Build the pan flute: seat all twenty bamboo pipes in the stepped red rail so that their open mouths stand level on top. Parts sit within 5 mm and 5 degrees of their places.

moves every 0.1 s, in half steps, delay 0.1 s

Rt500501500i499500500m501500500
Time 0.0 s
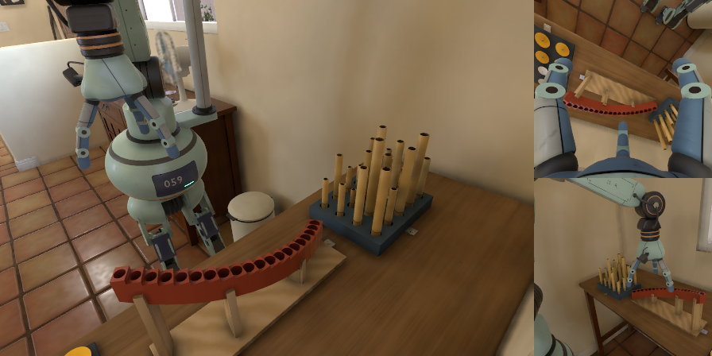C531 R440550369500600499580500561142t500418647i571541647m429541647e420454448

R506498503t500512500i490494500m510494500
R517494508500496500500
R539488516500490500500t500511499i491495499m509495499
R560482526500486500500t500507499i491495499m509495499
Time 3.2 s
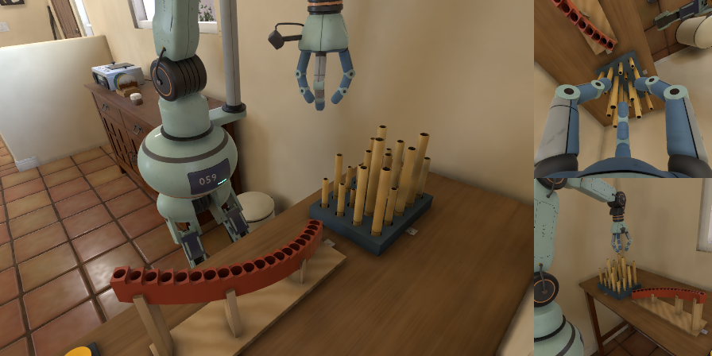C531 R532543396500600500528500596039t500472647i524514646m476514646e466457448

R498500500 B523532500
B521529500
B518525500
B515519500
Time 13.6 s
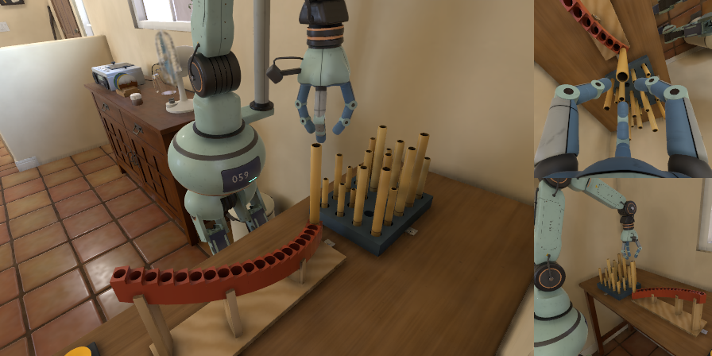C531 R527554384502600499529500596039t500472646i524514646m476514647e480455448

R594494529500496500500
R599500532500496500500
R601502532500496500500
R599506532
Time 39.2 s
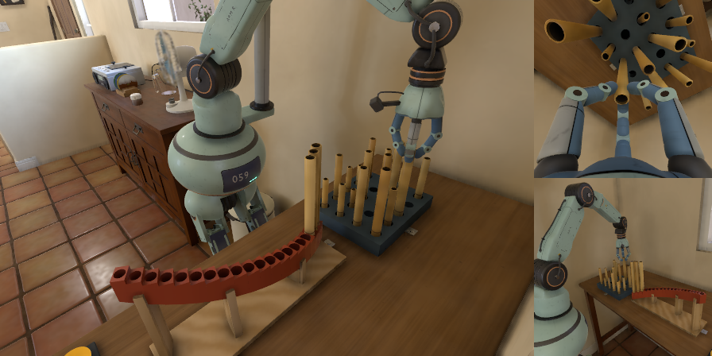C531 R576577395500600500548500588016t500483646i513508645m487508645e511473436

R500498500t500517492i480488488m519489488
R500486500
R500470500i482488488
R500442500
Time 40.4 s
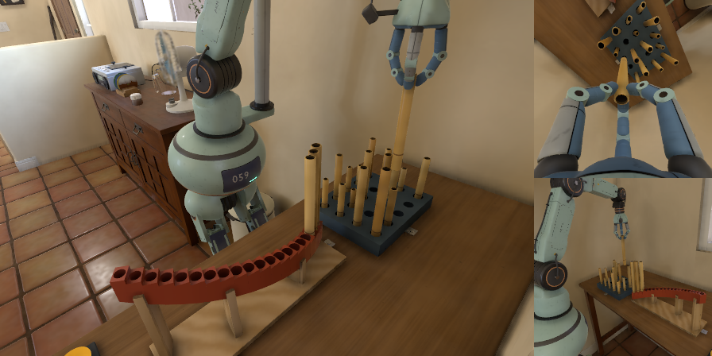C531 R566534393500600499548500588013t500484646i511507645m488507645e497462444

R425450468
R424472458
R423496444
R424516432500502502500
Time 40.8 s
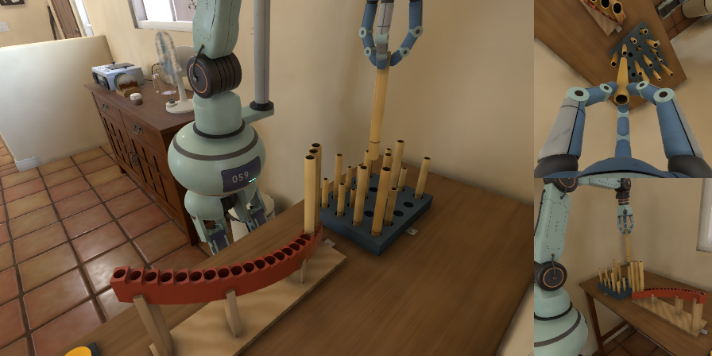C531 R547525383501600500548500588013t500484646i511507645m488507645e487458445

R429530425i483487489m518488489
R431540423
R431546425500500500500
R430548433
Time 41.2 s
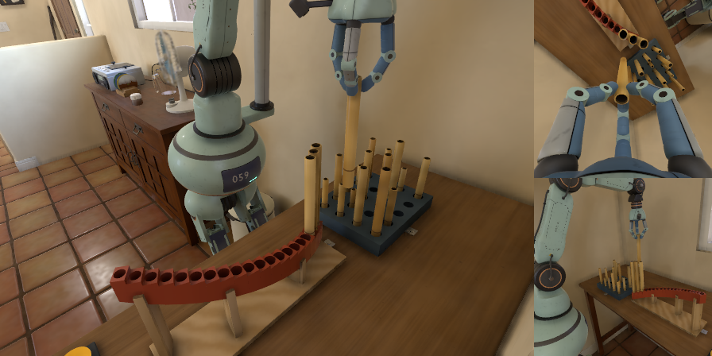C531 R532533366500600500549500587013t500484646i512507646m488507645e485460439

R429550445
R435550467
R445546490
R458542514
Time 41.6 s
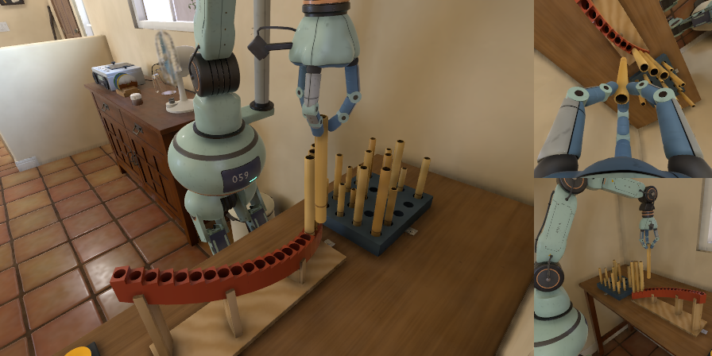C531 R519543358500600500549500587013t500484646i512507646m488507645e483461435

R471540525
R486532523
R495522512
R500514504
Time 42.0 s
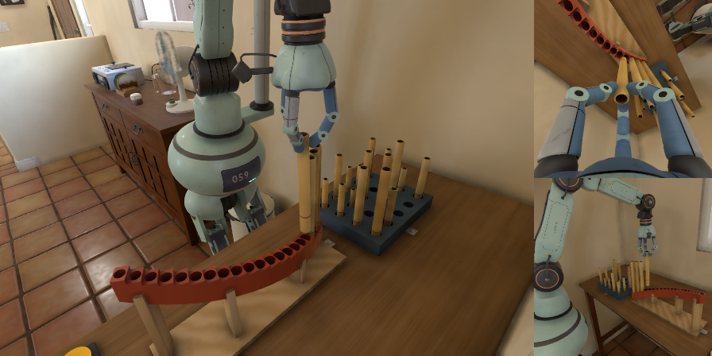C531 R513551362500600500549500587013t500484646i512507646m488507645e481459438

R502506500
hold
R500500500
hold
hold
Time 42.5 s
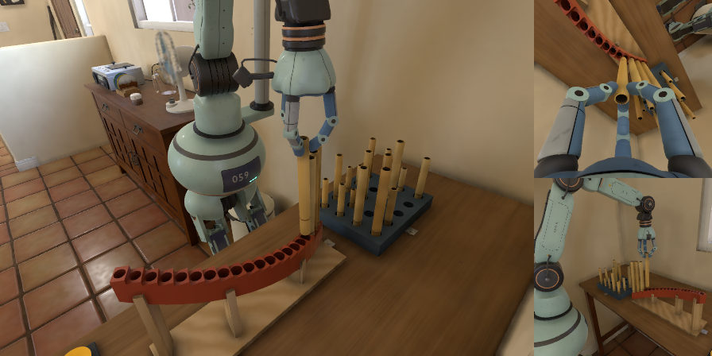C531 R514552362500600500549500587013t500484646i512507646m488507645e481459437

R504504504500500502500
R505508511t500517491i483488488m516488489
R507510513498500502500
R505508509498500502500
R502512504
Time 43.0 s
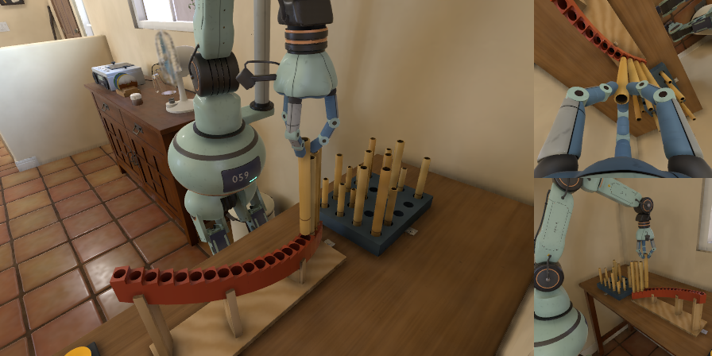C531 R515553364499600499549501587013t500484646i512507645m488507645e481459438

R500518500
R500520500
R500518500
R500510500
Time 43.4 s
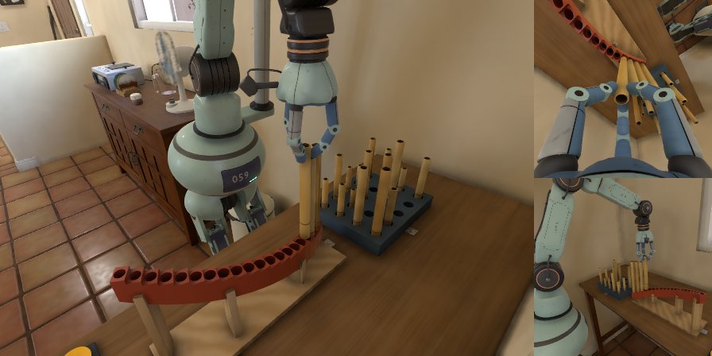C531 R515557365498600499549502587013t500484646i512507645m488507645e482460437

R500504500
hold
hold
R502506502
R504516502500500502500
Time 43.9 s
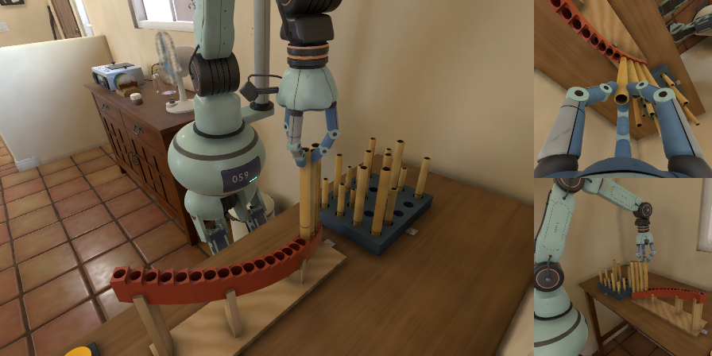C531 R515558365498600499549502587013t500484646i512507645m488507645e482460437

R502524502
R502528500
R502526500
R500520500
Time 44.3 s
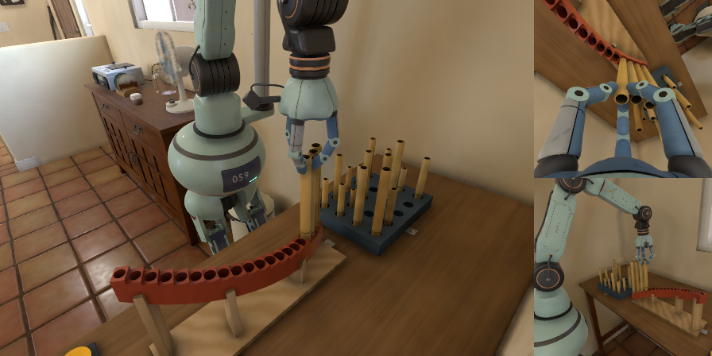C531 R515563365498600499549502587013t500484646i512507645m488507645e483461435

R500510500
R500504500
hold
hold
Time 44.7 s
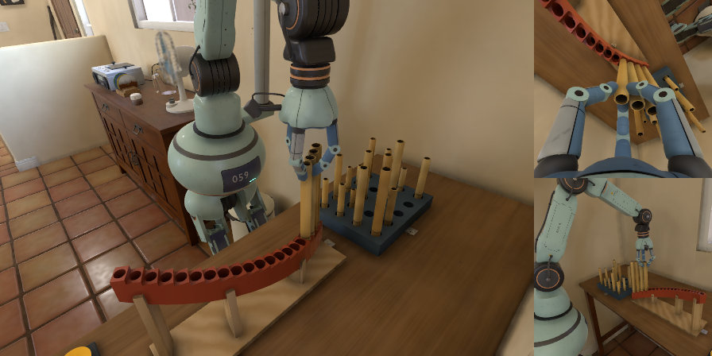C531 R515565365498600499549502587014t500483646i512507646m488507645e484461434

R500500500t500509496i491493495m509493495
Rt500501500i499500500m501500500
R500498500t500498500i502501500m498501500
R500494500t500496500i503502500m497502500
R500486500t500491500i509505500m491505500
R500476500t500490499i510506500m490505500
R502464500t500494500i508504501m492504501
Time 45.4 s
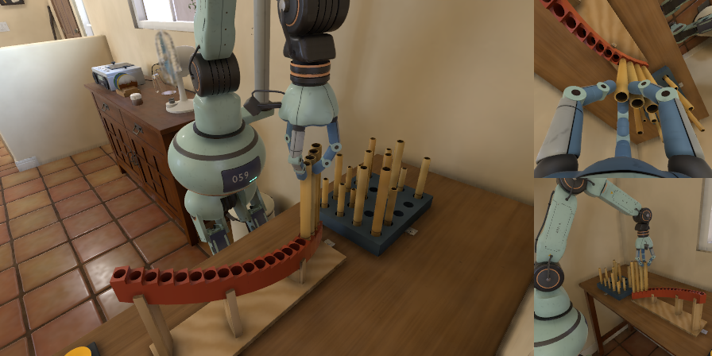C531 R515564365498600499549502587023t500478647i516509646m484509646e483461435

R510458503m496502501
R527466507500506500500
R545478513500512500500t500501500
R565492517500518500500
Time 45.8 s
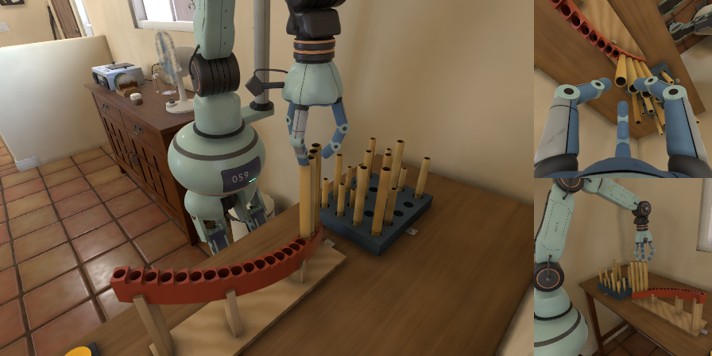C531 R518556366498600498550502586038t500472646i523513647m477513647e483460438

R576502522500526500500
R578510524500530498500
R576516524500532496500
R576520526500534496500
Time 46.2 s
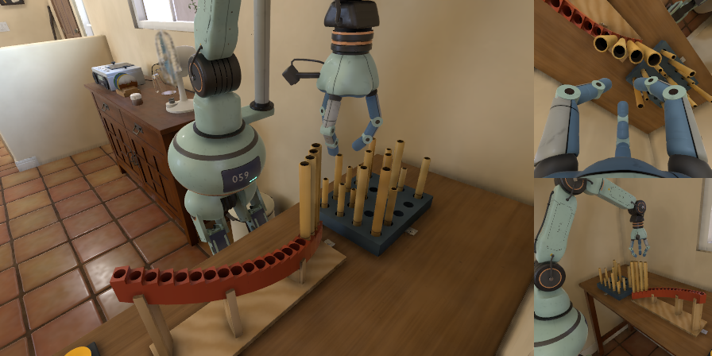C531 R535556371498600499567502574038t500473646i523513647m477513647e490462436

R574522525500532498500
R570526523500528498500
R562532520500524496500
R545536515500516498500
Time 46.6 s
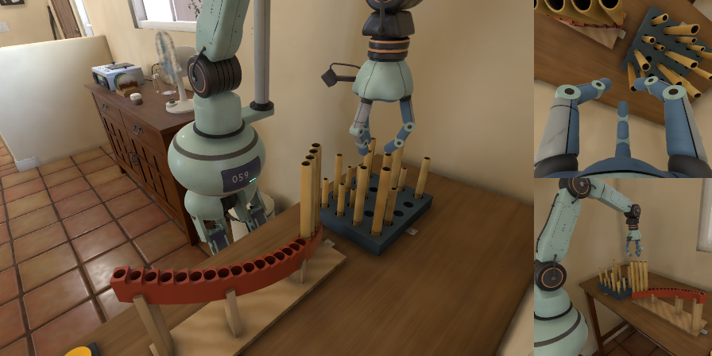C531 R551561376499600499582501557038t500473646i523513647m477513647e497466434

R529536511500510498500
R516526506
R504518500
hold
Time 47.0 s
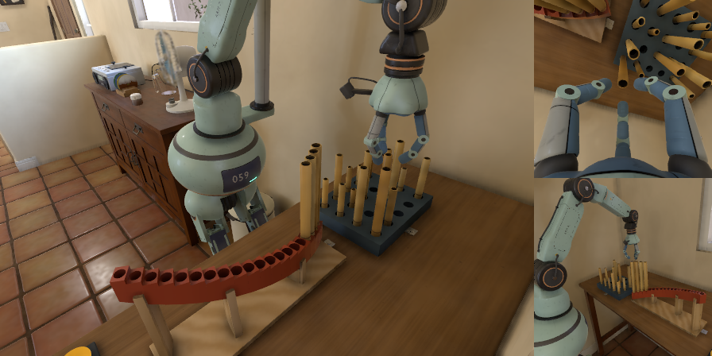C531 R557568378500600500586500551038t500473646i523513647m477513647e501468433

R498502500
hold
R500500500
R500502500
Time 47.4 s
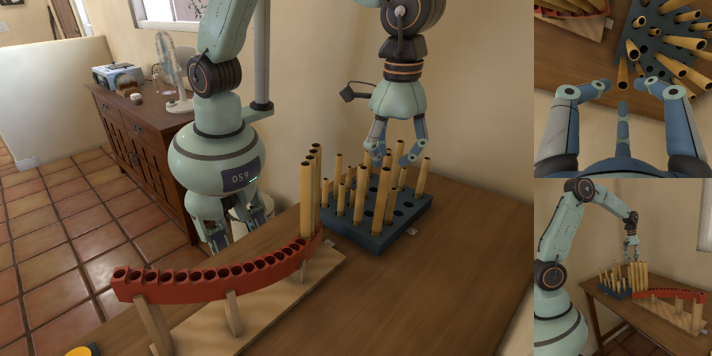C531 R557569378500600500586500551038t500473646i523513647m477513647e501468433

R502510500
R502522500
R502534500
R500540500
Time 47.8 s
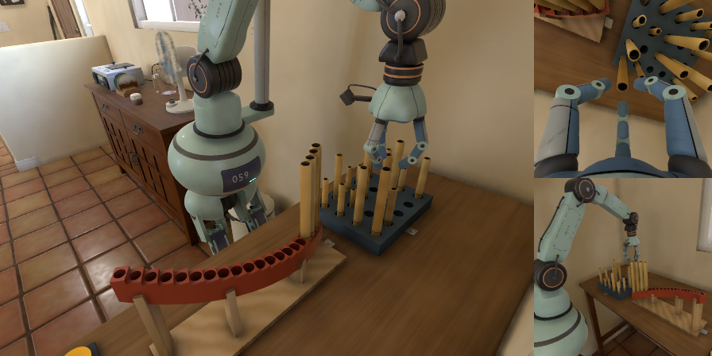C531 R557572378500600500586500552038t500473646i523513647m477513647e502470432

R500532500
R500522500
hold
hold
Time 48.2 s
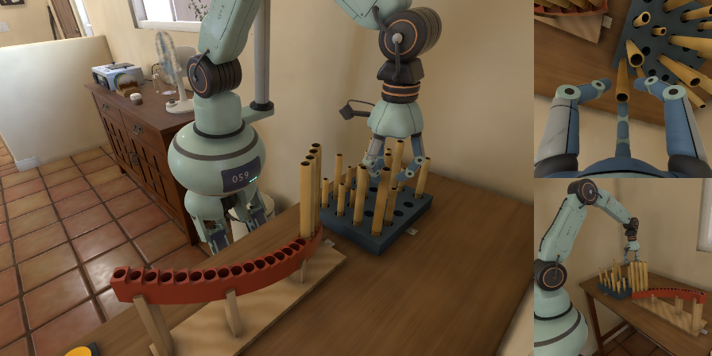C531 R557578378500600500586500552038t500473646i523513647m477513647e503471430

R500500500
hold
Rt500505500i494497500m505497500
Rt500511500i489494500m510494500
Rt500511500m510494500
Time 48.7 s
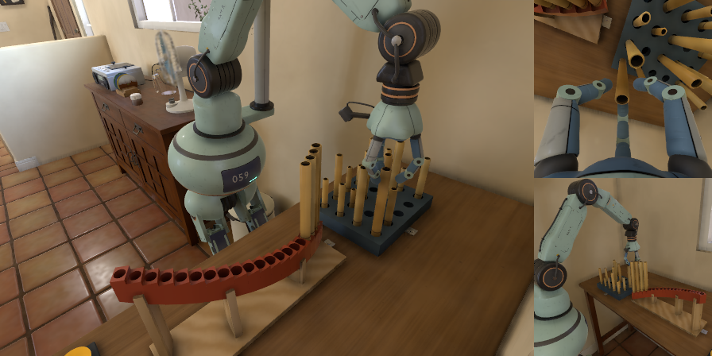C531 R557578378500600500586500552029t500478646i519511647m480511647e503471430

Rt500504499i494497498m506497498
Rt500503500i497498500m504498500
Rt500505498i492496496m507496496
Rt500512495i484491492m515491492
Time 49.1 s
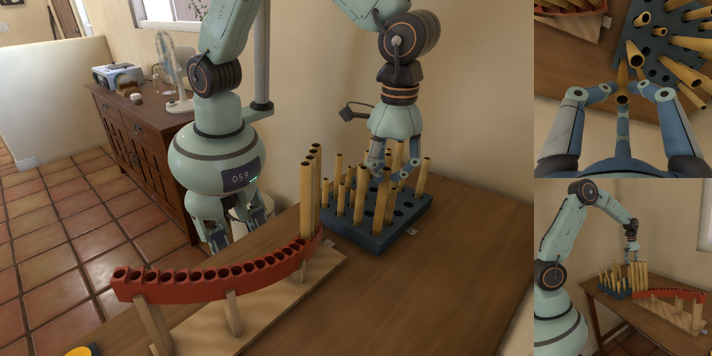C531 R557578378500600500586500552016t500484646i514508647m486508647e503471430

Rt500516491i478488485m522488485
R500498500i480489487m521489487
R500488500
R500474500t500514493m521489487
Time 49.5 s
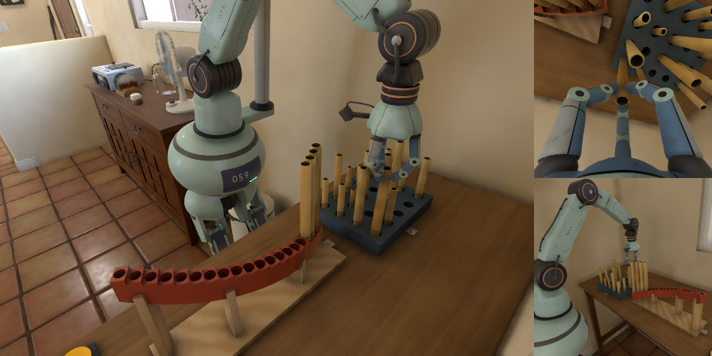C531 R557577378500600500586500552013t500486645i512506646m486508646e503471431

R500454500
R498436498
R489434491502498500500
R476444481502492500500
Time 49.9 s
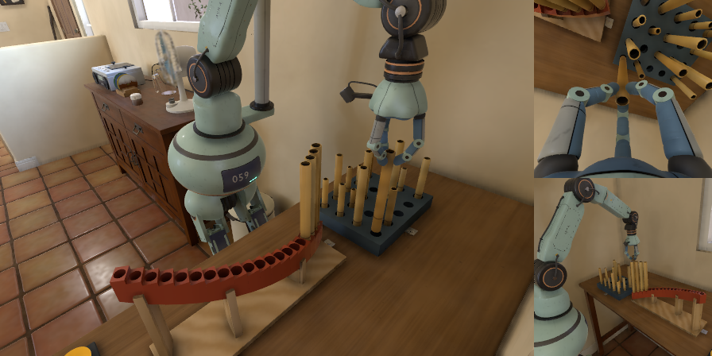C531 R556565377500600500585500552013t500485645i512506646m486507646e500468433

R457452466500486500500
R439454452500478502500
R425460442500472502500
R420464438500470500500i480491488m521488487
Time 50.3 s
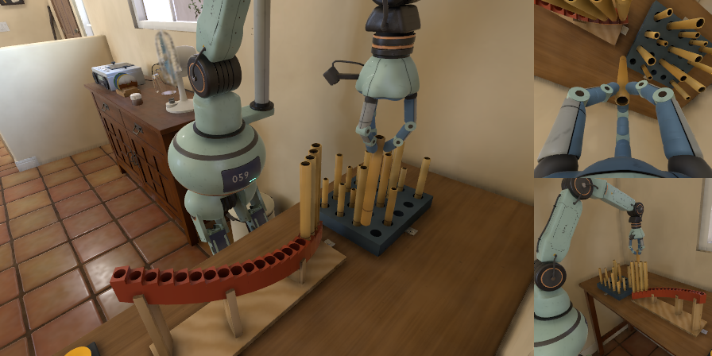C531 R546556369500600500578500563013t500485645i512506646m486507646e495466433

R417472441500470500500
R415474443500470500500
R418476452500474502500
R421480464500478502500
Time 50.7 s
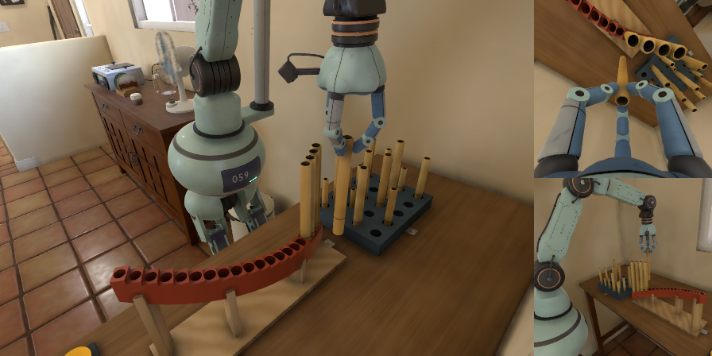C531 R526550356500600500561500579013t500485645i512506646m486507646e487464430

R427486483500486500500
R440494502500494500500
R458504518
R472514523500498502500
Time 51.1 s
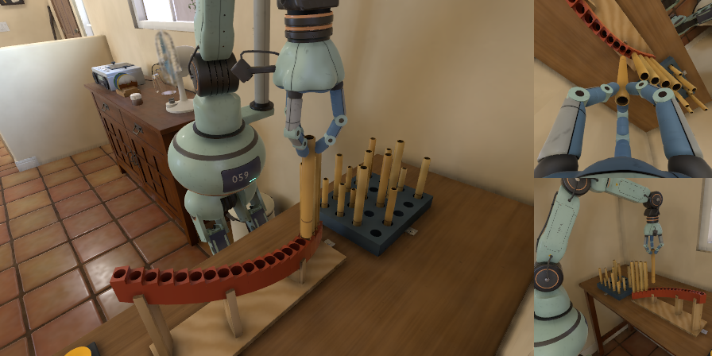C531 R512548355501600500555499583013t500485645i512506646m486507646e482462432

R484516517
R495516508
R500510502
R500506500
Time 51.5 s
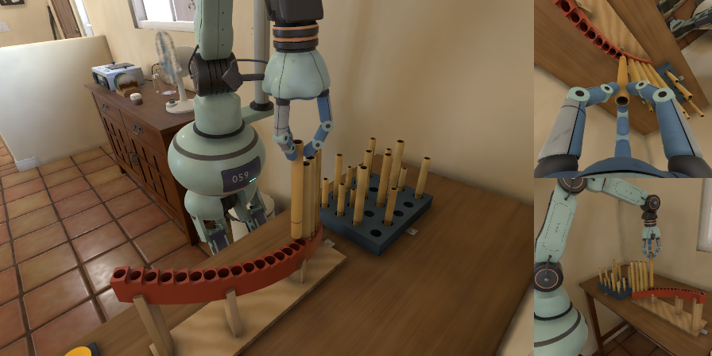C531 R510551357500600500554500584013t500485645i512506646m486507646e481461434

hold
hold
hold
R506506505
R509510509
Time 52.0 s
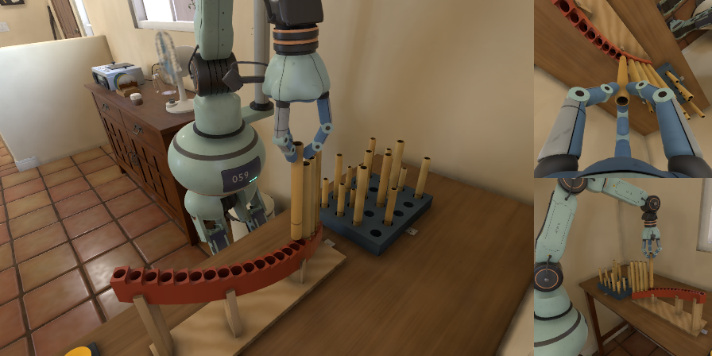C531 R510552357500600500555500584013t500485645i512506646m486507646e481461434

R509510509498500498500
R507508507i480492488m522489486
R504512504
R502516502
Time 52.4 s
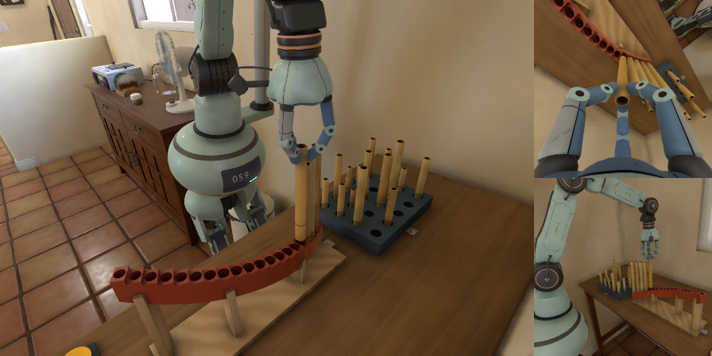C531 R512554359501600499555500584013t500485645i512507646m486507646e481461435

R500520500
R500520500
hold
hold
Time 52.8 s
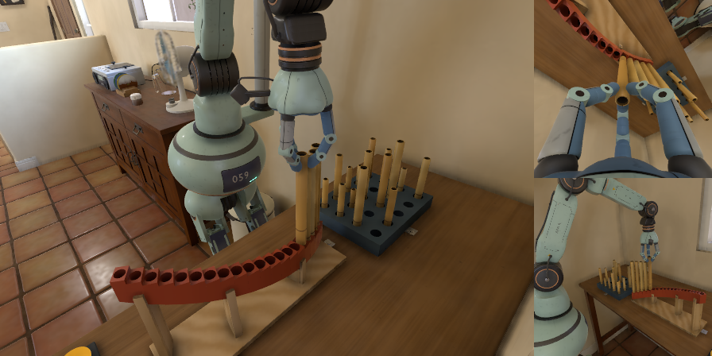C531 R512558359501600500555500584013t500485645i512507646m486507646e482461433

R500500500
hold
R500502500
R498508500
R498514502500500498500
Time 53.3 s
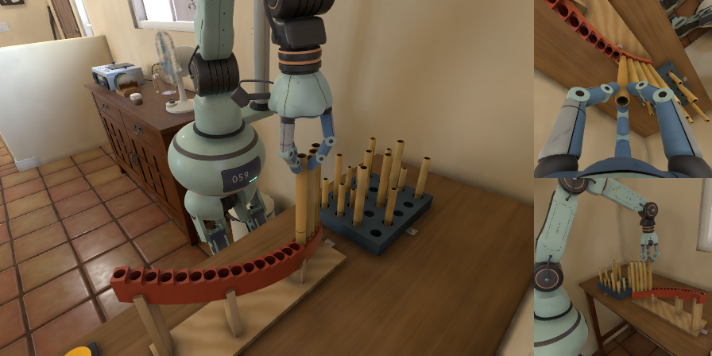C531 R512559359501600500555500584013t500485645i512507646m486507646e482461433

R498522502
R498528502
R498528500
R500520500498500500500
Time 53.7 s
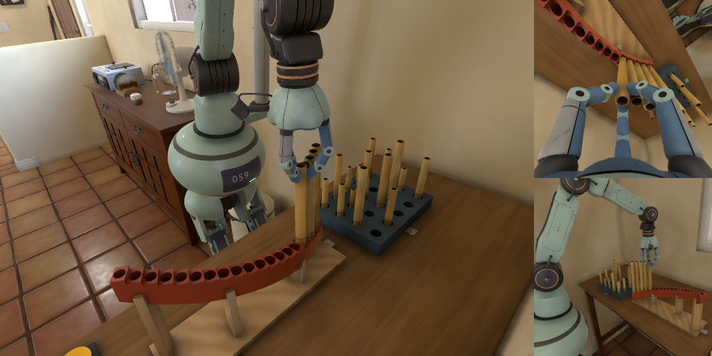C531 R512564359502600500555499584013t500486645i512507646m486507646e482462432

R500510500
hold
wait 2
Rt500507497i490496495m512494494
R500500500t500501500i499500500m501500500
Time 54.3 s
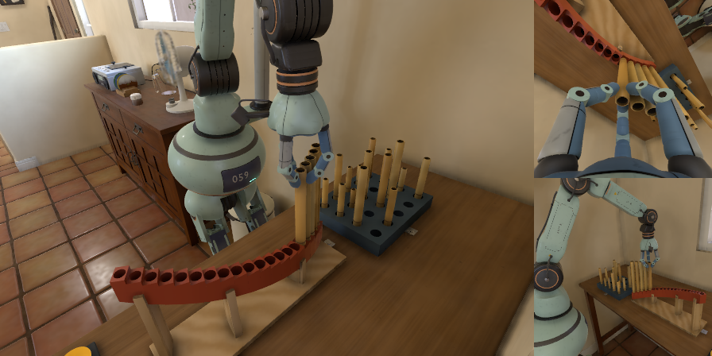C531 R512565359502600499555500584013t500485645i512507646m486507646e482462432

R500498500t500498500i502501500m498501500
R500494500t500496500i503502500m497502500
R500484500t500490500i510505500m492505500
R500472502t500489500i510506500m492505500
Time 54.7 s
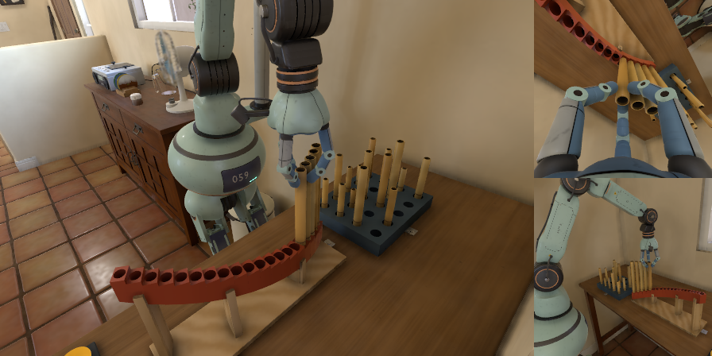C531 R512564359502600499555500584023t500480646i516509646m482510646e482462432

R506460505t500493500i508504500m494504500
R515456510i503502500
R536464526500498500500t500500501
R556474542502494500500
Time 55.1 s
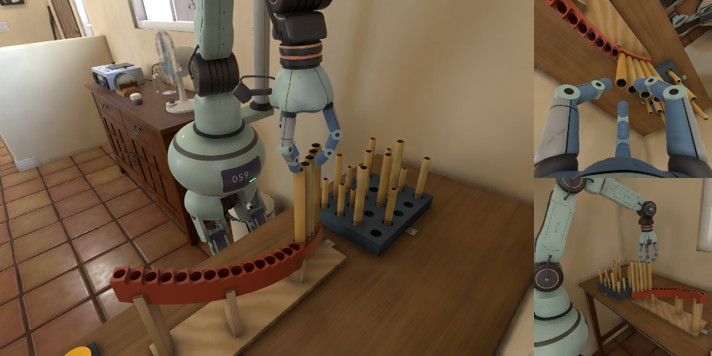C531 R514556361502600499554500584037t500473646i523513646m477514646e481460435

R575486556502490500500
R584498563500488500500
R588506567500486500500
R588510569500486500500
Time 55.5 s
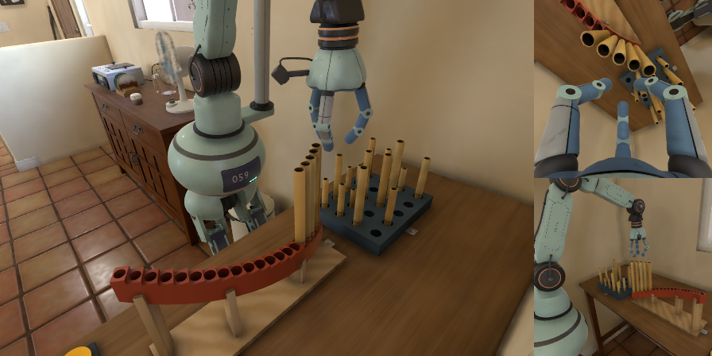C531 R533554376501600499547501589037t500473647i523513646m476514646e485459441

R586514567502486500500
R586518567502484500500
R584520567500484500500
R586520569500484498500
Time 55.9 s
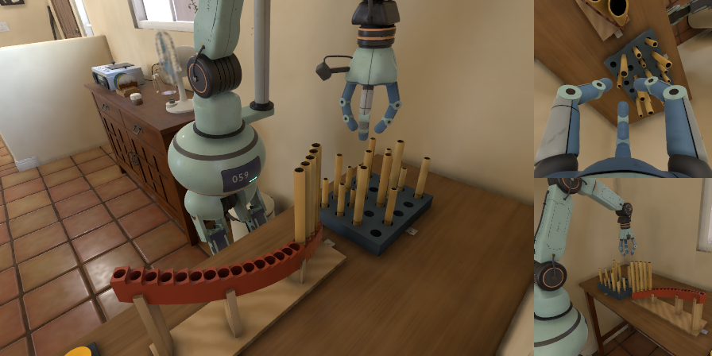C531 R549557389500600499537501593037t500473647i523513646m476514646e490460443

R586520569502484498500
R584522567502486500500
R578526562500488500500
R567530555500490500500
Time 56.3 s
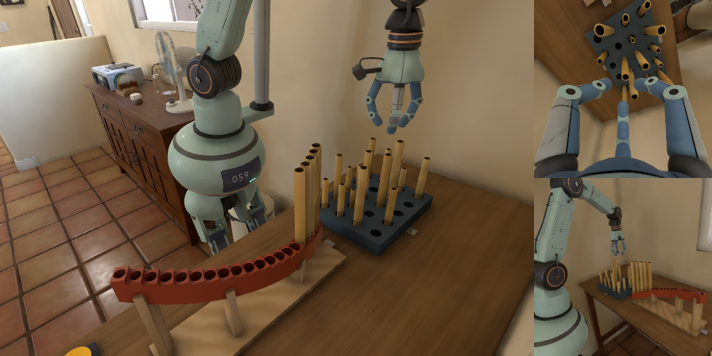C531 R568562403500600499527501596037t500473647i523513646m476514646e499463444

R550534543
R533536527502496498500
R519528512
R508520505
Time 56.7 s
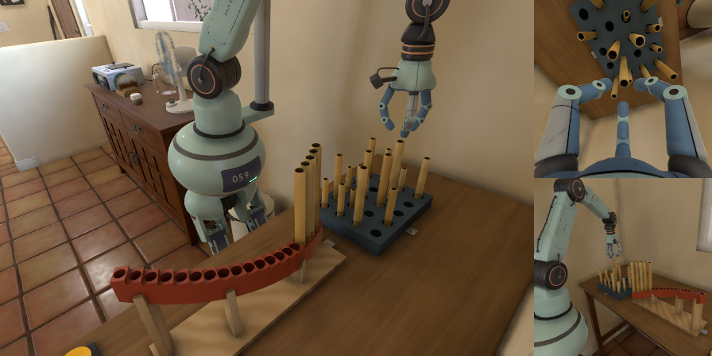C531 R578570412500600500523500597037t500473647i523513646m476514646e508467445

R500510500
R498504500
hold
hold
R498510500
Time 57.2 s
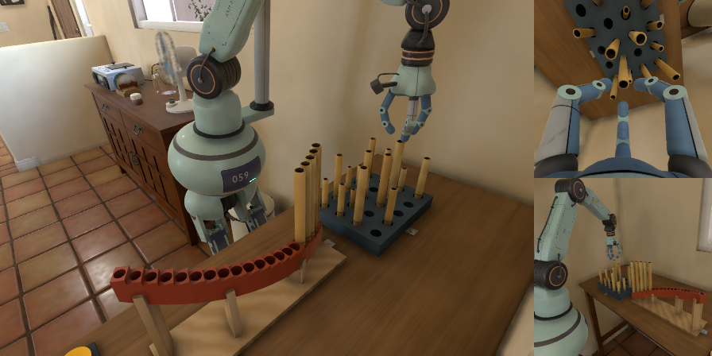C531 R578571412500600500523500597037t500473647i523513646m476514646e508467445

R498522500
R498534500
R500540500
R500532500
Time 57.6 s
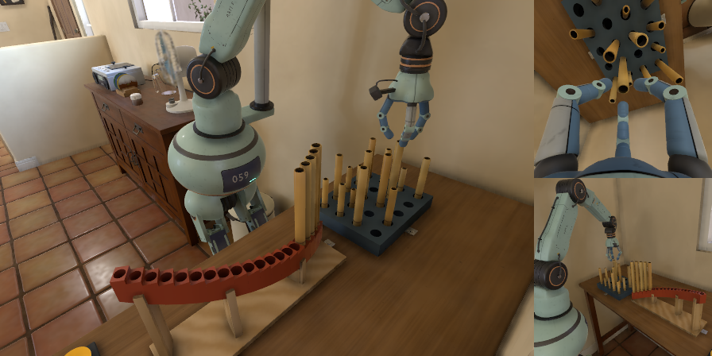C531 R577576412500600500523500597037t500473647i523513646m476514646e511469443

R500522500
R500510500
hold
hold
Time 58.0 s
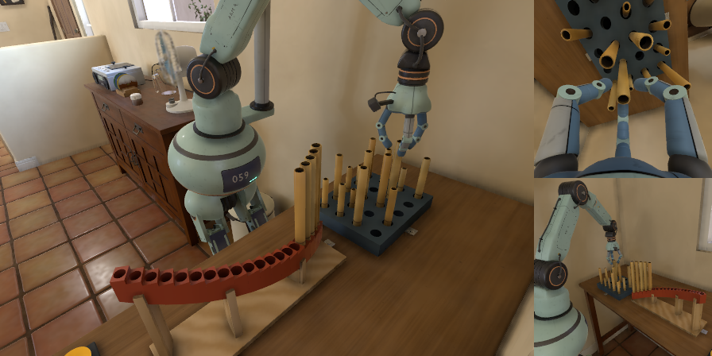C531 R578581412500600500523500597037t500473647i523513646m476514646e512470443

Rt500512500i491495501m510494500
hold
Rt500506500i490494500m510494500
Rt500504500m505497500
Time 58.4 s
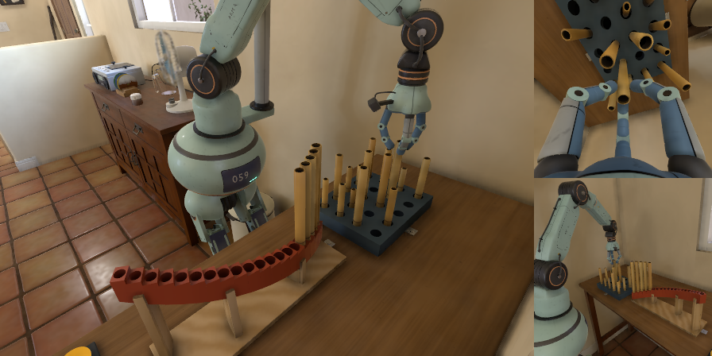C531 R578580412500600500523500597018t500484647i515509647m485509647e512470443

Rt500504498i496497497m503498498
Rt500511495i489494493m511494493
Rt500515492i482490488m518490488
Rt500515492i481490488m519489488
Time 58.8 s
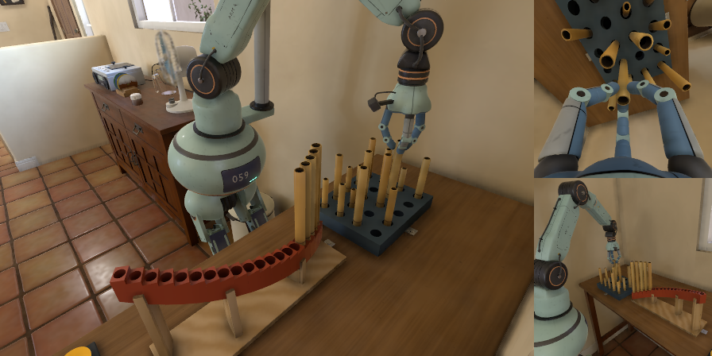C531 R578580412500600500523500597013t500486646i513507645m487508646e512470443

R500494500t500516492i481490488m520489487
R500480500i481490488
R500460500m520488487
R500438500i480490488
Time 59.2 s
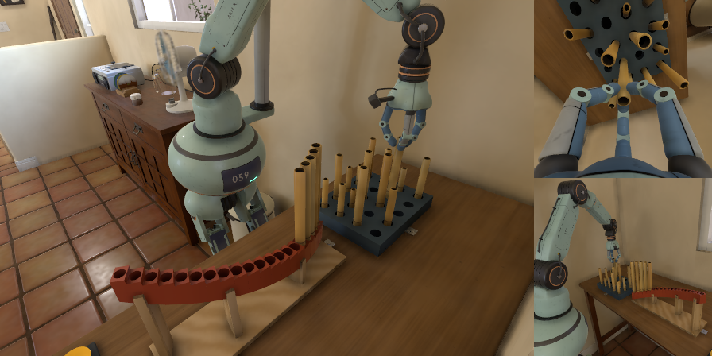C531 R578576412500600500523500597012t500487646i513507645m487508646e510469444

R501422490500502500500
R505414472500504500500
R505414452500506502500
R500420440500508502500
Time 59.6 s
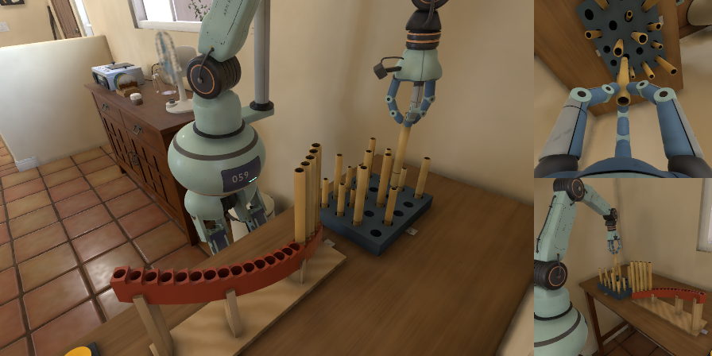C531 R578558406500600500525500597012t500487646i512507645m487508646e506466444

R483426432500512500500
R461436432500512500500
R443448430500512500500i480491488
R429466429500514500500
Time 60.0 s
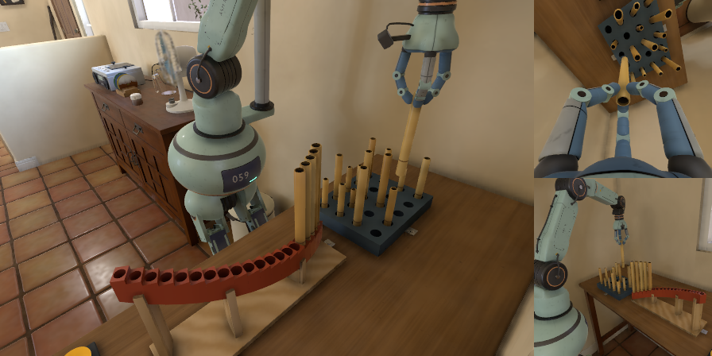C531 R572545393500600500532500595012t500487646i512507645m487508646e503465442

R421480426500514500500
R417492427500516502500
R419500430498516502500
R419502430498514500500
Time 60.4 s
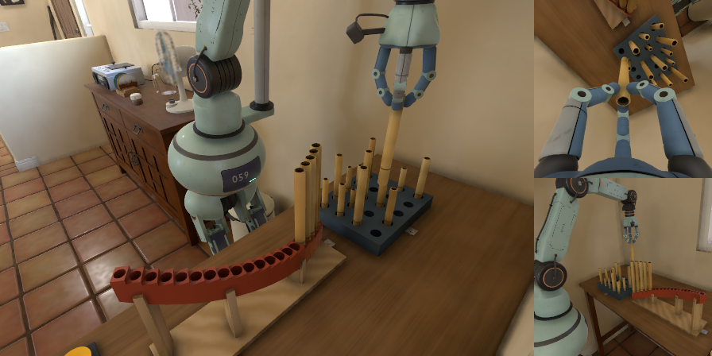C531 R555541377500600500543500590012t500487646i512507645m487508646e496464438

R415504429500514500500
R415506429500514502500
R415508429500514502500
R416508433498512502500i480492489m520489487
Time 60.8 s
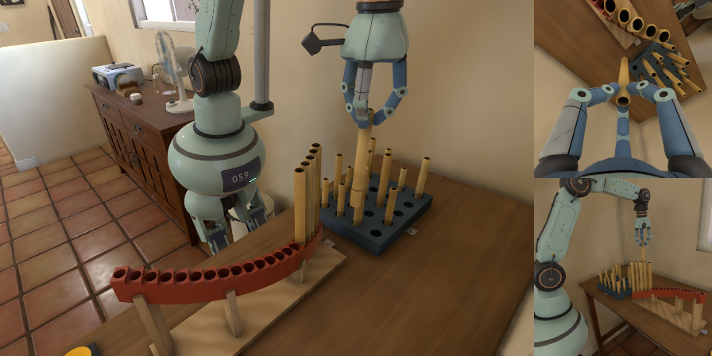C531 R537542362500600500552500585012t500487646i512507645m487508646e490464434

R414508437498512500500
R415510445500510500500
R421512462500506502500
R431514483498504502500
